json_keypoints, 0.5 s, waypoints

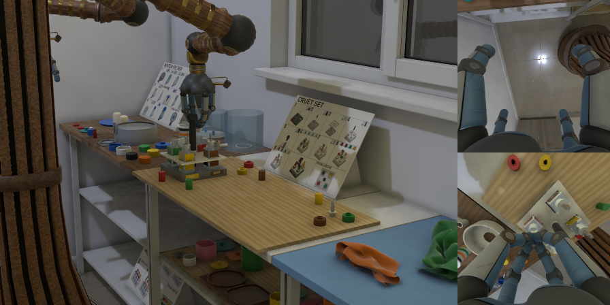R 550 89 181, 0 0 -100, -100 1 0, 5, tips 0 -13 178, 12 0 179, 0 12 179, -12 0 179. L 111 655 309, 0 0 -100, 66 -75 0, 195, tips 0 110 179, 110 0 179, 0 -110 179, -110 0 179. Base. Camera -548 -2062 698, 48 84 -25, 87 -49 0
{"right": {"points": [550.0, 88.9, 301.2, 562.6, 88.5, 181.2, 537.8, 88.7, 181.2], "thumb": [0.0, -12.6, 178.3], "index": [12.3, -0.4, 178.7], "middle": [-0.1, 11.9, 179.1], "ring": [-12.2, 0.0, 178.6]}, "left": {"points": [111.0, 654.5, 429.3, 181.8, 574.0, 308.9, 39.9, 736.0, 309.7], "thumb": [0.0, 109.7, 178.9], "index": [109.7, 0.0, 178.9], "middle": [0.0, -109.8, 178.8], "ring": [-109.8, 0.0, 178.8]}, "base": [0.0, 0.0, 0.000]}

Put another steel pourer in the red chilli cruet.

{"right": {"points": [550.7, 88.5, 295.2, 560.8, 88.2, 175.3, 540.8, 88.4, 175.2], "thumb": [0.0, -4.8, 174.1], "index": [-0.9, -0.3, 171.2], "middle": [0.0, -1.7, 171.3], "ring": [0.4, 0.1, 171.7]}, "left": {"points": [111.0, 654.6, 429.3, 181.8, 574.0, 308.9, 39.9, 736.1, 309.7]}}
